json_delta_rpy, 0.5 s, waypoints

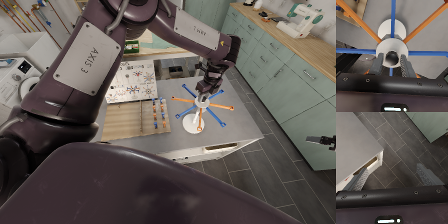R 431 -467 1224, 51 -23 -83, -12 -97 20, 110. L 541 -10 1152, 0 0 -100, 78 -63 0, 37. Base. Head 22 57. Camera 121 22 1610, 50 20 -84, 37 -93 0

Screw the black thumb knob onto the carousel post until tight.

{"right": {"position": {"x": -0.1, "y": 0.1, "z": 0.0}, "rotation": {"roll": -0.1, "pitch": 0.0, "yaw": 0.0}}, "left": {"position": {"x": 0.3, "y": -0.1, "z": 0.1}, "rotation": {"roll": 0.2, "pitch": 0.0, "yaw": 61.1}}, "head": {"pan": 0.2, "tilt": 0.0}}
